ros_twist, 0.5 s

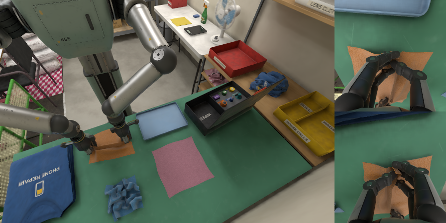R 413 -153 23, -1 0 -100, -100 0 1, 0, tips 0 7 140, 23 12 143, 0 23 146, -23 6 144. L 407 40 23, -1 0 -100, 100 0 -1, 0, tips 0 9 139, 23 12 141, 0 -6 145, -23 7 143. Base. Camera 863 120 820, -55 21 -81, 36 93 0

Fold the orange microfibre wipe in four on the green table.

right_twist: {linear: {x: -0.001, y: -0.001, z: 0.085}, angular: {x: 0.00, y: -0.02, z: 0.00}}
right_gripper: {position: 0.000}
right_thumb: {thumb_x: 0.000, thumb_y: 0.000, thumb_z: 0.000}
right_index: {index_x: 0.000, index_y: 0.000, index_z: 0.000}
right_middle: {middle_x: 0.000, middle_y: -0.003, middle_z: 0.001}
right_ring: {ring_x: 0.000, ring_y: 0.000, ring_z: 0.000}
left_twist: {linear: {x: -0.011, y: -0.001, z: 0.084}, angular: {x: 0.01, y: -0.01, z: 0.00}}
left_gripper: {position: 0.000}
left_thumb: {thumb_x: 0.000, thumb_y: 0.000, thumb_z: 0.000}
left_index: {index_x: 0.000, index_y: 0.000, index_z: 0.000}
left_middle: {middle_x: 0.000, middle_y: 0.000, middle_z: 0.000}
left_ring: {ring_x: 0.000, ring_y: 0.000, ring_z: 0.000}
cmd_vel: {linear: {x: 0.000, y: 0.000}, angular: {z: 0.000}}
